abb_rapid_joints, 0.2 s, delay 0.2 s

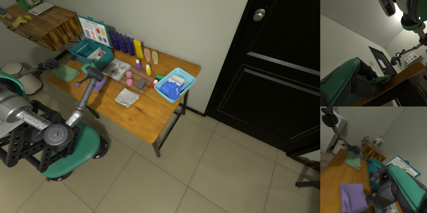R joints -2 60 16 112 117 -67 -64, 438 -266 853, 15 40 -91, 32 85 43, 40, tips 15 20 124, 21 74 125, 4 75 125, -12 75 122, -27 77 109. L joints 23 27 -9 56 144 -99 -112, 449 198 728, 16 -96 -22, -4 21 -98, 6, tips 15 -32 125, 21 -55 126, 4 -51 126, -12 -56 122, -28 -57 109. Torso joints 171. Base. Camera 98 -1014 1528, 42 30 -86, 47 -88 -7
T_ROB_R: MoveAbsJ [-1.6,60.2,15.9,112.3,117.0,-67.5,-64.2], vmax, fine, tool0;
T_ROB_R: g_MoveTo 39.8;
T_ROB_R: Set_thumb [15.1,19.6,124.4];
T_ROB_R: Set_index [20.8,74.2,125.3];
T_ROB_R: Set_middle [3.9,74.5,125.3];
T_ROB_R: Set_ring [-12.4,75.2,121.8];
T_ROB_R: Set_little [-27.4,76.9,109.4];
T_ROB_L: MoveAbsJ [22.5,26.9,-8.8,55.5,143.6,-99.4,-112.3], vmax, fine, tool0;
T_ROB_L: g_MoveTo 5.6;
T_ROB_L: Set_thumb [15.5,-32.4,124.6];
T_ROB_L: Set_index [21.1,-54.8,126.2];
T_ROB_L: Set_middle [4.0,-51.4,126.0];
T_ROB_L: Set_ring [-12.5,-56.1,121.9];
T_ROB_L: Set_little [-27.8,-56.6,109.3];
Set_torso [170.9];
Set_base [0.0,0.0,0.0];

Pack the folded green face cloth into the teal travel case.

T_ROB_R: g_MoveTo 39.7;
T_ROB_R: Set_thumb [15.1,19.4,124.4];
T_ROB_R: Set_middle [4.0,73.8,125.2];
T_ROB_R: Set_ring [-12.4,75.1,121.8];
T_ROB_R: Set_little [-27.3,77.4,109.4];
T_ROB_L: MoveAbsJ [23.0,26.8,-8.9,54.4,143.4,-99.9,-112.7], vmax, fine, tool0;
T_ROB_L: g_MoveTo 0.0;
T_ROB_L: Set_thumb [14.6,-41.6,124.8];
T_ROB_L: Set_index [21.1,-46.6,124.9];
T_ROB_L: Set_middle [4.0,-47.2,124.9];
T_ROB_L: Set_ring [-12.5,-47.4,122.0];
T_ROB_L: Set_little [-28.0,-48.5,109.4];
Set_base [0.0,0.1,0.0];
